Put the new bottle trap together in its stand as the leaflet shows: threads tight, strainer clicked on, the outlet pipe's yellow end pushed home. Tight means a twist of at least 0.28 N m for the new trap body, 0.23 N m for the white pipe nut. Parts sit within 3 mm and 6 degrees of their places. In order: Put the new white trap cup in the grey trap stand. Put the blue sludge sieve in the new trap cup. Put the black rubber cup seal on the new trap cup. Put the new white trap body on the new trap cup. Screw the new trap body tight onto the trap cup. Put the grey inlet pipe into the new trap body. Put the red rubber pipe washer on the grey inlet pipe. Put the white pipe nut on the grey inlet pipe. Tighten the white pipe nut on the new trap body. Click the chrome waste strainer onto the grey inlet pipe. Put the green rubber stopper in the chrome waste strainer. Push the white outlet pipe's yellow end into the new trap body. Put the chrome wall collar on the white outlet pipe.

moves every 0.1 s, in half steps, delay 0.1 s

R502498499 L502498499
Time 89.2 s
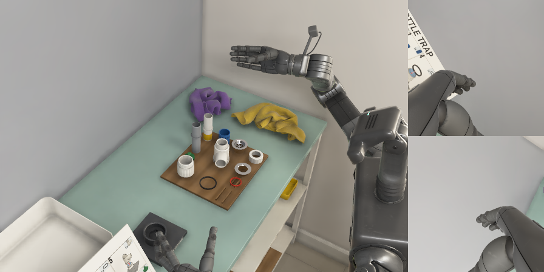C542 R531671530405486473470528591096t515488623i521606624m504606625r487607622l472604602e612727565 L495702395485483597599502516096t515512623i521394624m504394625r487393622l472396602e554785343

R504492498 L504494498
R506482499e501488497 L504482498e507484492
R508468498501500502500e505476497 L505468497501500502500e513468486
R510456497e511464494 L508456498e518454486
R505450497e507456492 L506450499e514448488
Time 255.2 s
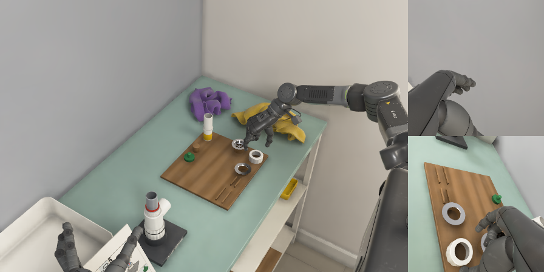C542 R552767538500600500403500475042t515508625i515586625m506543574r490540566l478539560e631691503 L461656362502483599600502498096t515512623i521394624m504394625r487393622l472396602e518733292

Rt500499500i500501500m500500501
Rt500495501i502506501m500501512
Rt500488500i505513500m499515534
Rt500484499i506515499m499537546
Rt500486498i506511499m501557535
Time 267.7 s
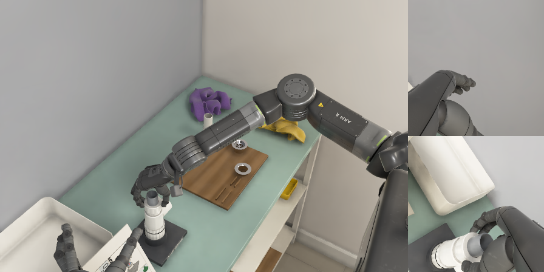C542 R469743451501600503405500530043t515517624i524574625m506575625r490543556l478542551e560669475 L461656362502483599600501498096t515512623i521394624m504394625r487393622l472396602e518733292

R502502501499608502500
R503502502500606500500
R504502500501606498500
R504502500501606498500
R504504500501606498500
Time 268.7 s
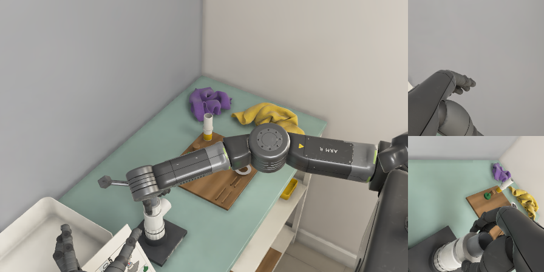C542 R469743451502600500509499600043t515517624i524574625m506575625r490543556l478542551e543680442 L461656362502483599600501498096t515512623i521394624m504394625r487393622l472396602e518733292

hold
R508504495t501508499i499496500m500496499
R509504494497498501500t500501500i500499500m500499500
R508504495497496501500t500499500i500501500m500501500
R505504499497488501500t500499500i500502500m500502500e505504522
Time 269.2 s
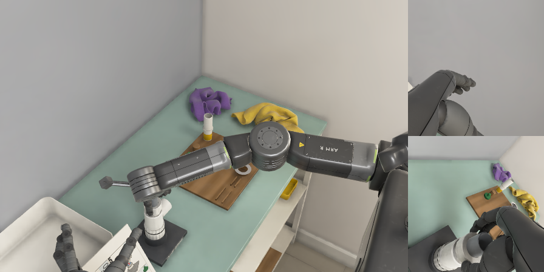C542 R469743451501600500507499600045t515515624i524575625m506576625r490543556l478542551e543680444 L461656362502483599600501498096t515512623i521394624m504394625r487393622l472396602e518733292

R505504499498460499500t500498500i500502500m500502500e519506558
R503500499498428499500t500498500i500503500m500503500
R503496502498408499500t500497500i500503500m500503500
R504494500497400501500t500498500
R503498499497394501500t500499500i500502500m500502500r500498504l500499501e552484588
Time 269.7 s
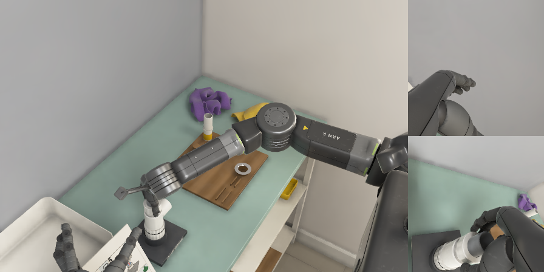C542 R469744451501600500450500586052t515512624i524579625m506580625r490543556l478542551e551678464 L461656362502483599600502498096t515512623i521394624m504394625r487393622l472396602e518733292

R503500499498392499500t500501500r500499504l501498505
R503500499500394500500t500501500i499501500r500498507l500499504e553494567
R503498499499398502500l500499503
R502496501497404501500r500501503l500500502
R502498501497414501500r500500502
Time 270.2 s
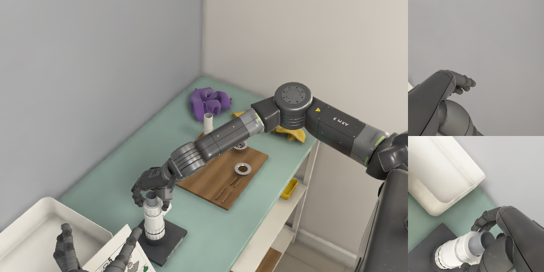C542 R470744450501600502401501514053t515513624i523581625m506581625r490541564l478539556e563677479 L461656362502483599600501498096t515512623i521394624m504394625r487393622l472396602e518733292

R500498500497422501500r500500502l501500502
R500498500497426501500
R502498501499426502500r500500501l500500502
R503498499499426502500
R503498499500418500500e475552464
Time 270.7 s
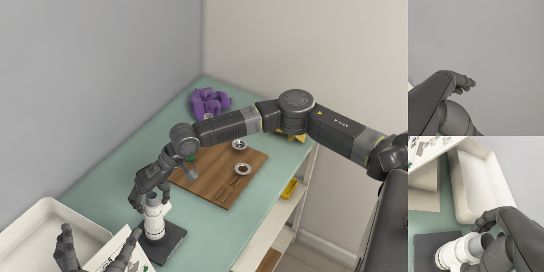C542 R469743450500600501413501450053t515513624i523581625m506581625r490541566l478540559e564686480 L461656362502483599600501498096t515512623i521394624m504394625r487393622l472396602e518733292

R504498500500412500500
R505500499499430502500
R503498499499462502500
hold
hold
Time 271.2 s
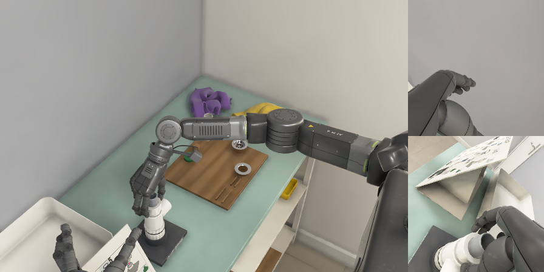C542 R469744450499600501445500417053t515513624i523581625m506581625r490541566l478540559e557692471 L461656362502483599600501498096t515512623i521394624m504394625r487393622l472396602e518733292

hold
R503496502500502500500t500503500i500497500m500497500
R501494503t500505500i500495500m500495500
R501494503500502500500t500505500i500495500m500495500
R502496501500504500500t500505500i500495500m500495500
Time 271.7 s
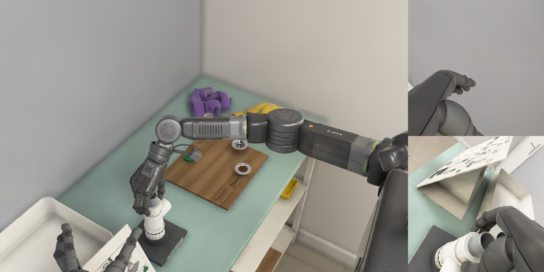C542 R469743450500600501444500417046t515516624i523577625m506577626r490541566l478540559e557692471 L461656362502483599600501498096t515512623i521394624m504394625r487393622l472396602e518733292

R503496499500508500500t500501500i500499500m500499500
R503498502500518500500t500507499i500498499m500497499r500500499
R503498502500544500500t501513498i500495499m500495498r500500497l501500498
R502498504500570500500t502515498i499494499m500493498
R503498502500582500500r500500497l501501497
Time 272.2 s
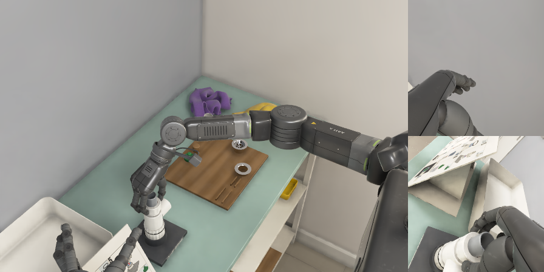C542 R469743451500600501423501436044t515517624i524576625m506576625r490541563l479540558e563691477 L461656362502483599600501498096t515512623i521394624m504394625r487393622l472396602e518733292

R503498502500584500500t502515498i499492499m500492498r500500497
R503498499500580500500l500500498e514486516
R503498499500584500500r500500497l500500498e503506502
R503498499500588500500
R501498503500594500500r500501497l500501498
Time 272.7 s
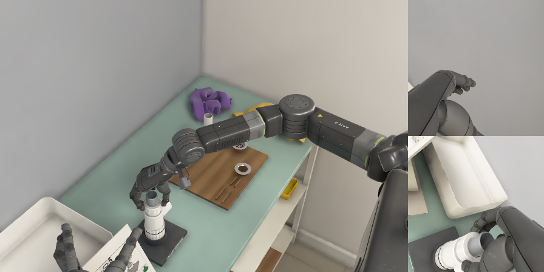C542 R469743450501600501400501504043t515517624i524575625m507576625r490540559l479540554e566689481 L461656362502483599600501498096t515512623i521394624m504394625r487393622l472396602e518733292

R501498503500600500500
R502498501502604501500l500501498
R503498502502604501500r499501498l500501498
R503498502501604498500e445500422
R503498502501604498500
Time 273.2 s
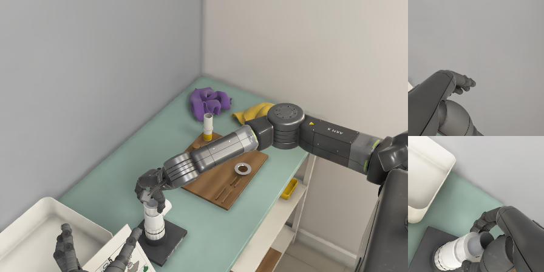C542 R469743451500600500439501579043t515517624i524575625m507576625r490542556l478542551e555689468 L461656362502483599600501498096t515512623i521394624m504394625r487393622l472396602e518733292

R504498500501602498500
R504498500501600498500
R507498500501572498500
R507498500500534500500
hold
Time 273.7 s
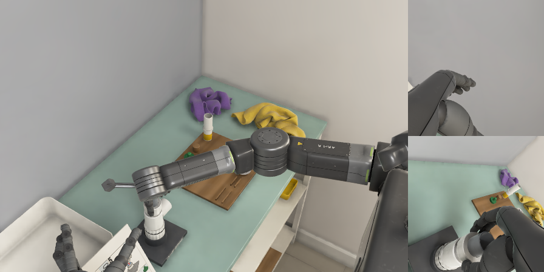C542 R469743451501600500502500600043t515517624i524575625m507576625r490542556l478542551e545690448 L461656361502483599600501498096t515512623i521394624m504394625r487393622l472396602e518733292

hold
hold
Rt502511498i499494499m500494499r500501500
Rt501504500i500498500m500498500
R503498499500496500500t500499500i500501500m500501500r500499500
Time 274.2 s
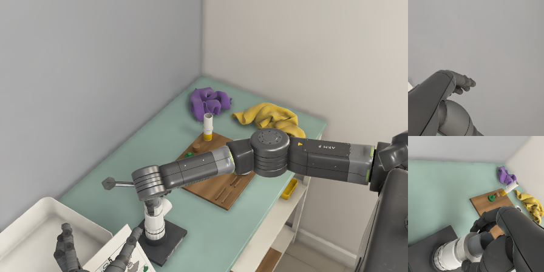C542 R469743451500600499502501600045t515516625i524576625m507576625r490543556l478542551e545690448 L461656362502483599600501498096t515512623i521394624m504394625r487393622l472396602e518733292

R504498500500488500500t500499500r500499500
R503498502500458500500t500499500i500502500m500502500e517494550
R501498503500424500500t500498500i500503500m500503500
R502498504500402500500t500497500i500504500m500504500
R503496502500396500500i500502500m500502500e552490595
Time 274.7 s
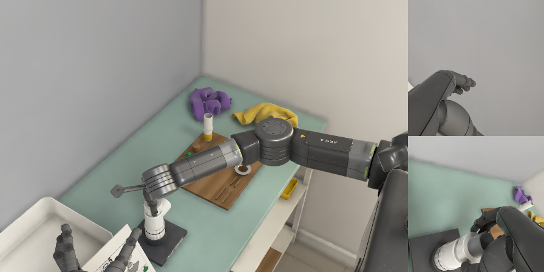C542 R469744451501600500458500591051t515513625i524579625m507580625r490542556l478542551e551689463 L461656362502483599600501498096t515512623i521394624m504394625r487393622l472396602e518733292

R503498499498396499500i500501500
R501496498498396499500r500500503l500499501
R501496498497396501500r500499504l501498505
R503496499499396502500l500499503e545502549
R502498501498402503500t500501500r500499505l501498503e533494534
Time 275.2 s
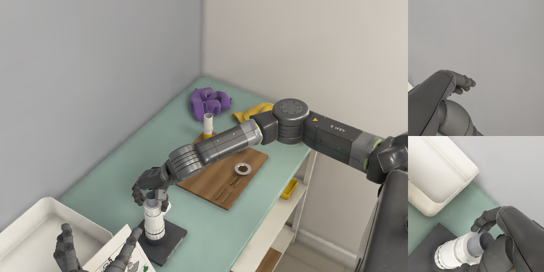C542 R469744450502600502401501515053t515512625i524580625m507580625r490541560l478540555e564689479 L461656362502483599600501498096t515512623i521394624m504394625r487393622l472396602e518733292

R502496501498410503500l501498503
R502496501497416501500r500500504
R503496499497418501500r500500502
R500496500497420501500r500500502l500500502
R503498499499418502500
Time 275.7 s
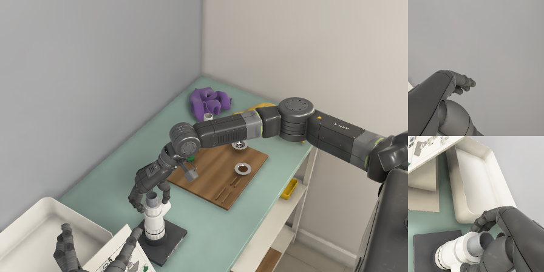C542 R469743450501600501413501452053t515513625i524580625m507580625r490540565l479538558e565692480 L461656362502483599600501498096t515512623i521394624m504394625r487393622l472396602e518733292

R502496501499412502500
R503498499499428502500r500500501l500501501
R504498498499460502500
R504498500502488501500
hold
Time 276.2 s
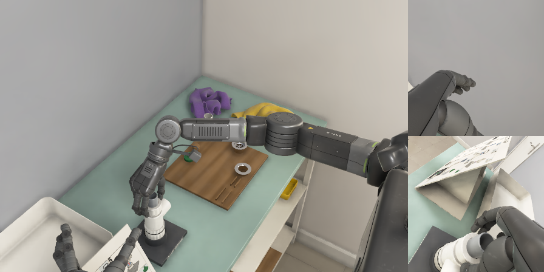C542 R469743450500600500444500417053t515513625i524580625m507580625r490540566l479539560e557694470 L461656362502483599600501498096t515512623i521394624m504394625r487393622l472396602e518733292

hold
Rt500503500i500497500m500497500
R502498501500502500500t500505500i500495500m500495500
Ri500495500m500495500
R502498501500504500500t500505500i500495500m500495500
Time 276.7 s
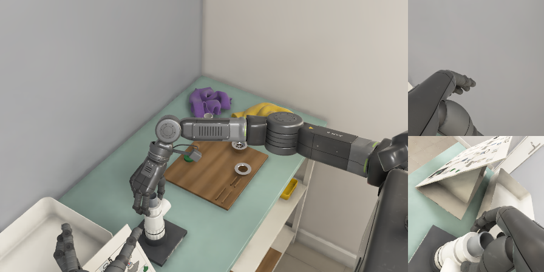C542 R469743450500600501444500417046t515515625i524576625m507577625r490540566l479539560e557694470 L461656362502483599600501498096t515512623i521394624m504394625r487393622l472396602e518733292

R503498502500508500500t499500500i499500500m500499500
R503498502500518500500t500506499i499498500m500498499r500500499l500500499
R503498502500544500500t501512498i499496499m500496498r500500497l500500497e530496539
R503498502500570500500t502516497i499493499m499493498l501500497
R503498502500582500500t502514498r500500497
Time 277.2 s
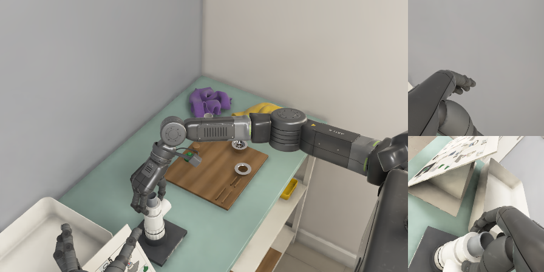C542 R469743451501600501422501437043t515517624i524575625m506576625r490540564l479539557e563693477 L461656362502483599600501498096t515512623i521394624m504394625r487393622l472396602e518733292

R503498499499582502500t502514498i499492499m500492499r500500497l501501498
R503498499500582500500r500500497l501500498
R502498501500582500500r500500497l500500498
R502498501500582500500m500492498r500500497l500500498
R502498501500588500500
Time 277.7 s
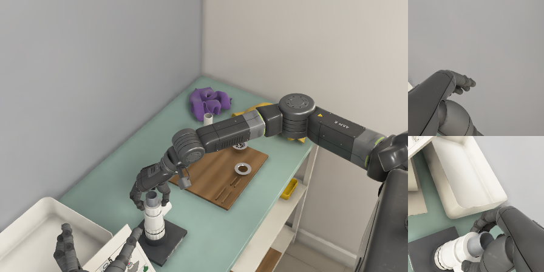C542 R469743451501600501400501502043t515517624i524575625m506575625r490540560l479540554e566687481 L461656362502483599600501498096t515512623i521394624m504394625r487393622l472396602e518733292

R502498501500596500500r500501498l500501498
R502498501500602500500
R503498502500604500500
R503498502500606500500r500501499l500501499e442504423
R504498500500604500500
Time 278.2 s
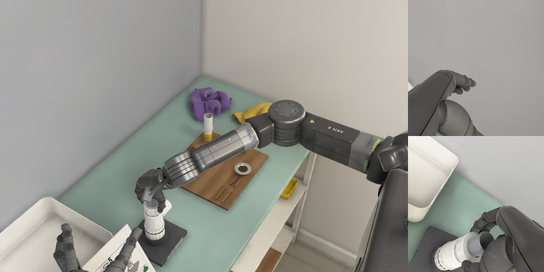C542 R469744451500600500436500577043t515517624i524575625m506575625r490541557l478541552e555687469 L461656362502483599600501498096t515512623i521394624m504394625r487393622l472396602e518733292

R504498500501602498500
R504498500501602498500r499501499
R505498499501580498500
R508498498500542500500
hold
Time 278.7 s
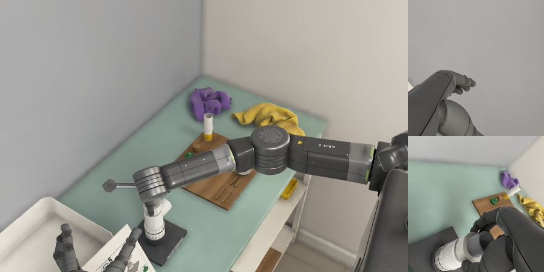C542 R469744451500600500502500600043t515517624i524575625m506575625r490542556l478542551e545689448 L461656361502483599600501498096t515512623i521394624m504394625r487393622l472396602e518733292

R505498503498502499500
hold
R503498499
hold
hold
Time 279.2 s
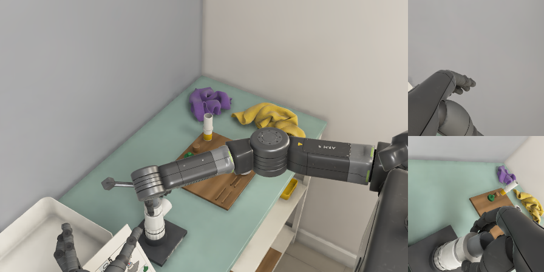C542 R469744451501600500503500600043t515517624i524575625m506575625r490542556l478542551e545689448 L461656362502483599600501498096t515512623i521394624m504394625r487393622l472396602e518733292

Rt500508499i500496499m500496499
R503498502500498500500t499500500i500499500m500499500
R503498502500496500500t500499500i500501500m500501500
R502498501500488500500t500499500i500502500m500502500e505492515
R502498501500458500500t500499500i500503500m500503500
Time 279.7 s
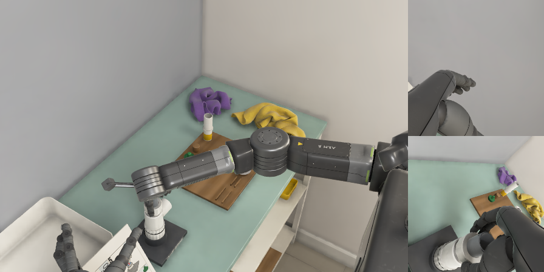C542 R469744451501600500499500600047t515515624i524576625m506577625r490542556l478542551e545688449 L461656362502483599600502498096t515512623i521394624m504394625r487393622l472396602e518733292

R502498501500424500500t500498500i500503500m500503500
R503496502499402502500t500497500i500503500m500503500
R503498502499396502500e553492593
R503498502499396502500t500499500i500502500r500499502l500499501
R501496498497394501500r500499504l501497503
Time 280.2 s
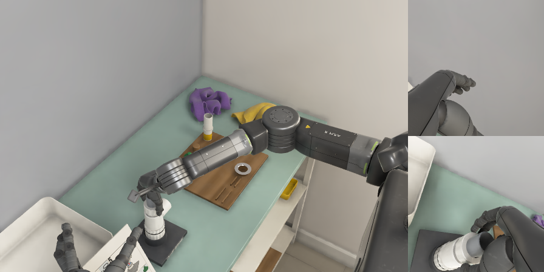C542 R469744451501600501429500570053t515512624i524580625m506580625r490542557l478541552e557687471 L461656362502483599600502498096t515512623i521394624m504394625r487393622l472396602e518733292

R502500497498396499500t500501500l501498505e548500560
R501496498499398502500r500499506l500500504
R502496501499404502500l500500503e531498533
R502494501497412501500r500500504
R502496501497418501500r500500502l500500502
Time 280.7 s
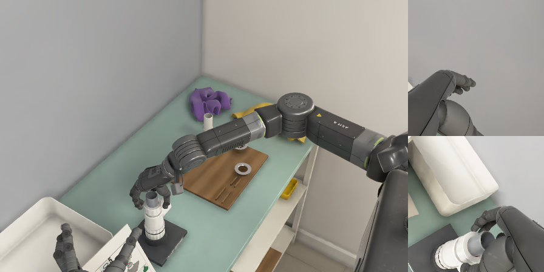C542 R469743451501600501400501493053t515513624i524581625m506581625r490540564l478539557e566687481 L461656362502483599600502498096t515512623i521394624m504394625r487393622l472396602e518733292

R503500499497420501500
R500496500498420503500r500500501l501500502
R500496500499416502500
R502498501499412502500
R504498498499424502500
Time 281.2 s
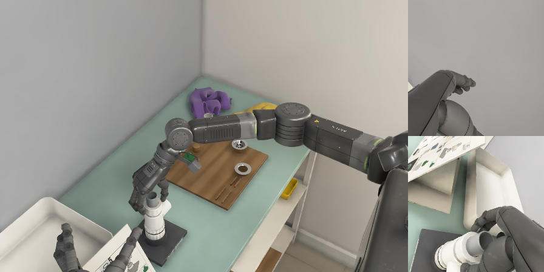C542 R469744451501600501430501429053t515513625i524581625m506581625r490540566l479539560e561693475 L461656362502483599600501498096t515512623i521394624m504394625r487393622l472396602e518733292

R504498498499456502500
hold
hold
hold
hold
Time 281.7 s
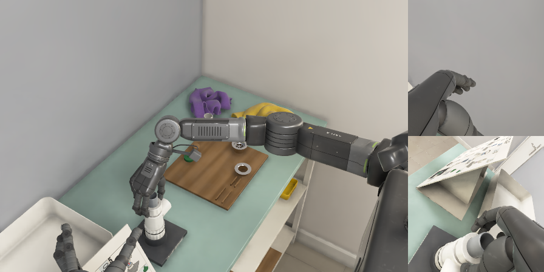C542 R469744450500600500445500417053t515513625i524581625m506581625r490540566l479539560e557693470 L461656362502483599600502498096t515512623i521394624m504394625r487393622l472396602e518733292

hold
Rt500505500i500495500m500495500
R502496501500502500500
Rt500505500i500495500m500495500
R503498502502504501500t500499500i500495500m500499500
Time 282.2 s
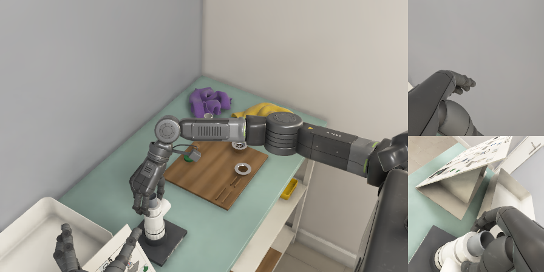C542 R469744450500600500444500417046t515515625i524577625m506577626r490540566l479539560e557693470 L461656362502483599600501498096t515512623i521394624m504394625r487393622l472396602e518733292

R504498500502508501500t500503500i499499500m500498500
R504498500500518500500t501510499i499497500m500496499r500500498l500500498
R502498501500544500500t501516497i499496499m500494498r500500497e528492538
R502498501500570500500t501515497i500494499m500493498r500500497l501500497
R503498502500582500500t501516498i499492499m499491498r500500497
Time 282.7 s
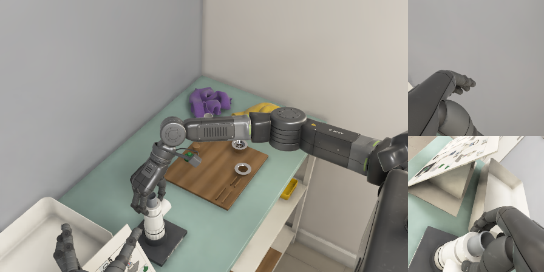C542 R469744451501600501423501437044t515517624i524576625m507576625r490540564l479539557e562692477 L461656362502483599600501498096t515512623i521394624m504394625r487393622l472396602e518733292

R503498502499582502500t502515498r500500497l501501498
R503498499499582502500i499492499r500500497l500500498e511480516
R503498499500584500500r500500497l500500498e505500503
R502500501500588500500
R501498503500596500500m500492498r500501497l500501498
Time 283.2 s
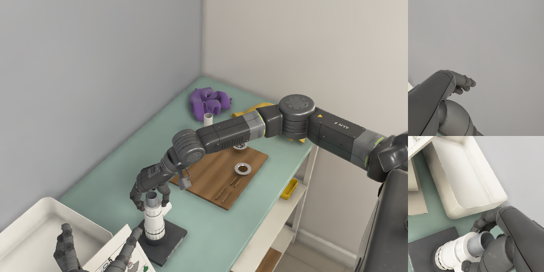C542 R469744451501600501400501504043t515517625i524575625m506575625r490540560l479540554e566689481 L461656362502483599600502498096t515512623i521394624m504394625r487393622l472396602e518733292

R502498501500600500500
R503498502500602500500
R503498502500604500500r500501499l500501498e446498435
R503498502501604498500
R503498502501604498500
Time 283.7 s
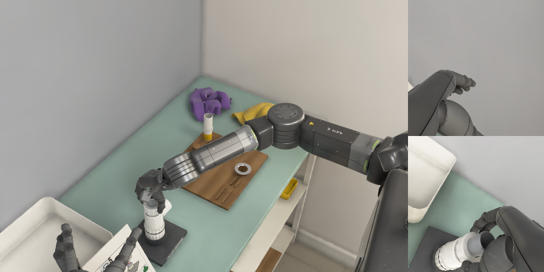C542 R469744451500600500439500579043t515517625i524575625m506575625r490541557l478541551e555689468 L461656362502483599600501498096t515512623i521394624m504394625r487393622l472396602e518733292

R504500500501602498500r499501499
R504498500501600498500e447498386
R507498500501572498500
R507498500500536500500
hold
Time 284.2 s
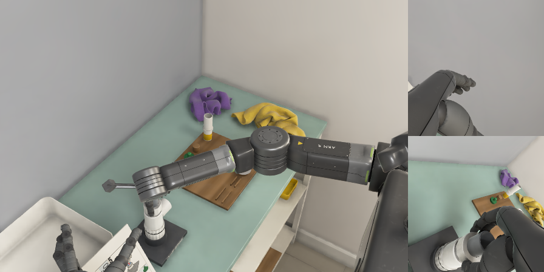C542 R469744451500600500502500600043t515517625i524575625m506575625r490542556l478541551e545689448 L461656361502483599600501498096t515512623i521394624m504394625r487393622l472396602e518733292

hold
hold
Rt501512498i499495499m500494498r500501500
R503498499500498500500t500504500i500498500m500498500
R503498499500496500500t500499500i500501500m500501500r500499500
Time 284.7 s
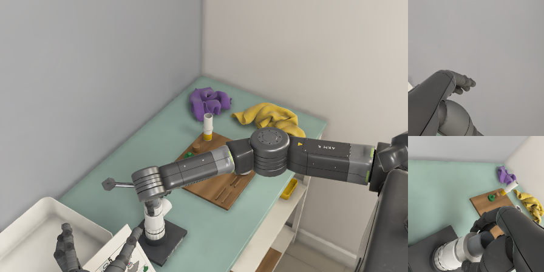C542 R469744451500600500502500600044t515516625i524575625m506576625r490543556l478541551e545689448 L461656362502483599600501498096t515512623i521394624m504394625r487393622l472396602e518733292

R503498502500488500500t500499500i500501500m500501500r500499500
R502498501500456500500t500499500i500502500m500502500
R501498503500424500500t500498500i500502500m500502500
R503498502498404499500t500496500i500504500m500504500
R503498502498398499500t500497500e552490592
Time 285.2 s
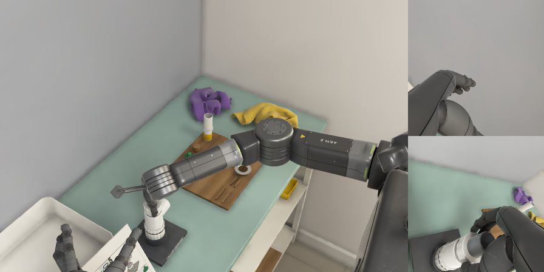C542 R469744451501600500458500591051t515513625i524579626m506579626r490542556l478541551e551689463 L461656362502483599600501498096t515512623i521394624m504394625r487393622l472396602e518733292

R503498499499396502500t500499500r500500502l500499501
R503498499499396502500r500500504l500499503
R503498499497396501500t500501500r500499503l501497504
R503498499498398499500r500499506l501499505e543502545
R500496500499404502500e532496531
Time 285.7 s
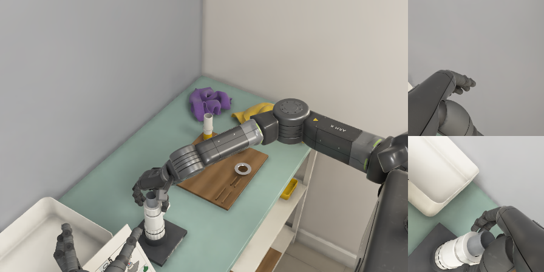C542 R469744451502600501401501515054t515512625i524581626m506581626r490540562l479539556e564689479 L461656362502483599600501498096t515512623i521394624m504394625r487393622l472396602e518733292

R500496500499414502500r500500504l500500502
R502498501497418501500r500500502l500500502
R503498499497420501500r500500502
R502496501499420502500l501500502
R502498501499416502500
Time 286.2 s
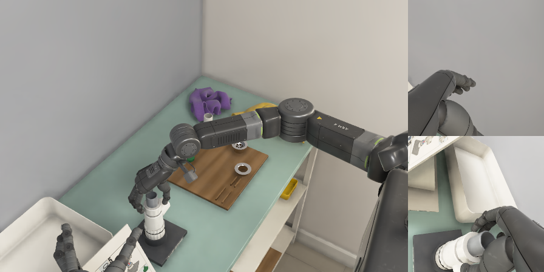C542 R469744450501600501412501453053t515512625i524581626m506581626r490540566l478539559e565692480 L461656362502483599600501498096t515512623i521394624m504394625r487393622l472396602e518733292

R502498501499412502500
R501498498499424502500
R502498497499458502500
hold
hold
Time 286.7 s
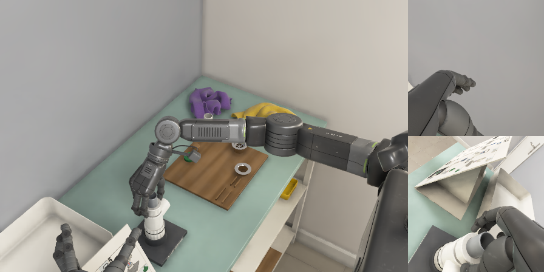C542 R469744450500600500444500417054t515512625i524581626m506581626r490541566l479539559e557694470 L461656361502483599600501498096t515512623i521394624m504394625r487393622l472396602e518733292

hold
R503498502
hold
Rt500505500i500495500m500495500
hold
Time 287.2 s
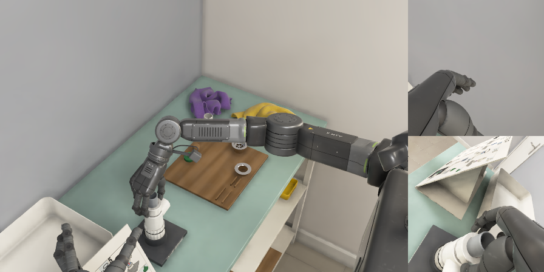C542 R469744450500600500444500417051t515513625i524580626m506580626r490541566l479539559e557694470 L461656362502483599600501498096t515512623i521394624m504394625r487393622l472396602e518733292

R504496500501502498500i500495500m500494500
Rt500499500i500495500m500494500
R502496501500504500500t500501500i500499500m500499500
R502496501499510502500t501508499i500498499m500498499r500500499l500500499
R503498502500526500500t501515498i499496499m500497498r500500497l500500498e521498527
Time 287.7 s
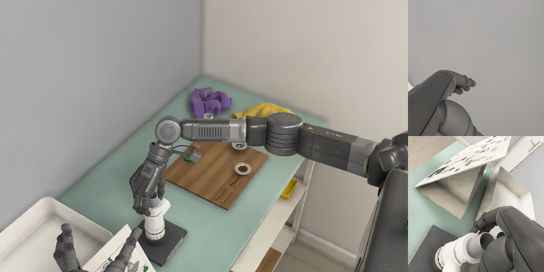C542 R469744450500600501441501419046t515515625i524576626m506575626r490541566l479539559e558694471 L461656362502483599600501498096t515512623i521394624m504394625r487393622l472396602e518733292

R503498502500556500500t501516497i499493499m500494498l501500497
R503498502500578500500m500493498r500500497
R503496502499582502500t502515498i499491499m500492498r500500497l501501497e537476543
R503498499500582500500r500500497
R503498499500580500500r500500497l500500498
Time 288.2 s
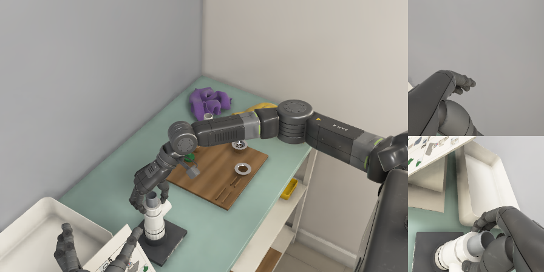C542 R469744451501600501404501473043t514517624i524575625m506575625r490540561l479540555e566690481 L461656362502483599600502498096t515512623i521394624m504394625r487393622l472396602e518733292

R503498499500582500500r500500497l500500498e496482500
R502498501500584500500
R502498501500590500500r500501497l500501498
R502498501500598500500
R503498502500604500500
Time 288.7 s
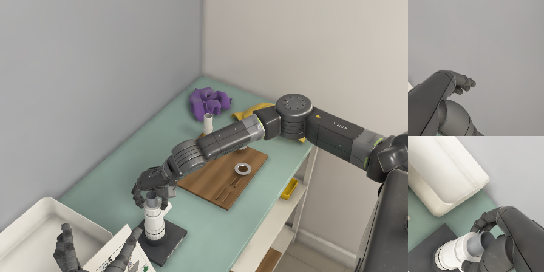C542 R469744451501600500408501540043t514517625i524575625m506575625r490541557l479540552e562687478 L461656362502483599600501498096t515512623i521394624m504394625r487393622l472396602e518733292

R503498502500604500500e445498432
R503498502501604498500i499492499r500501499l500501499
R503498502501604498500
R504498500501604498500
R505498499500598500500
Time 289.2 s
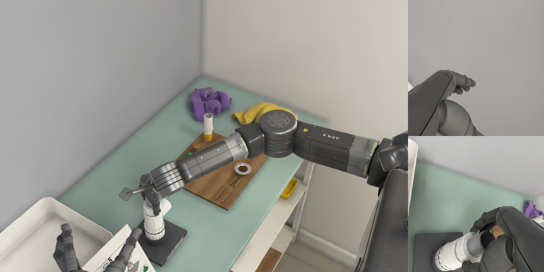C542 R469744451500600500474500597043t514517625i524575626m506575625r490542556l478541551e549688458 L461656362502483599600501498096t515512623i521394624m504394625r487393622l472396602e518733292

R508498498500566500500
hold
hold
hold
hold
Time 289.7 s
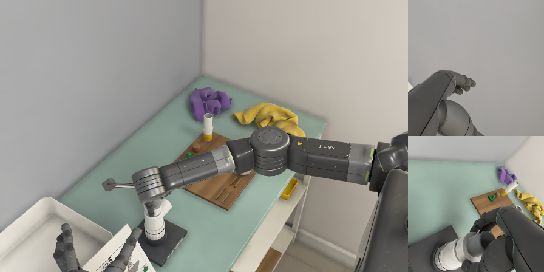C542 R469744451500600500502500600043t515517625i524575626m506575625r490542556l478542551e545689449 L461656362502483599600502498096t515512623i521394624m504394625r487393622l472396602e518733292

Rt501509499i499495499m500496499r500501500
Rt500502500i500499500m500499500r500501500
R502498501498496499500t500499500i500501500m500501500r500499500
R502498501498488499500t500499500i500502500m500502500r500499500
R502498501500458500500t500498500i500502500m500502500e518492548
